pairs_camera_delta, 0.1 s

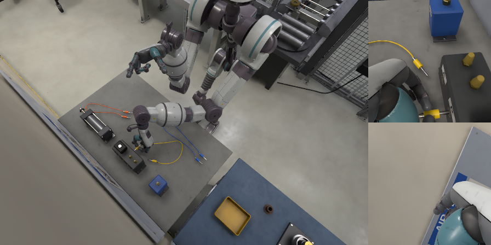R -151 -202 831, 10 85 -52, -99 12 1, 85, tips 21 -14 152, 22 129 153, 8 55 93. L -281 154 1271, -58 49 65, -74 -64 -18, 0, tips 25 -42 133, 28 -69 135, 9 -56 79. Base. Camera 2110, 5 -44 -90

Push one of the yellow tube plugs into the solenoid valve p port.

R: position x=-1 y=+1 z=+0 grip=-1 thumb thumb_x=+0 thumb_y=+0 thumb_z=+0 index index_x=+0 index_y=+0 index_z=+0 middle middle_x=+0 middle_y=+0 middle_z=+0 | L: position x=-3 y=+4 z=-2 rotation rx=+1.5 ry=+1.0 rz=-0.4 grip=-1 thumb thumb_x=+3 thumb_y=-18 thumb_z=-9 index index_x=+2 index_y=+16 index_z=-10 middle middle_x=+0 middle_y=+0 middle_z=+1 | base forward=+0 left=+0 turn_left=+0.0
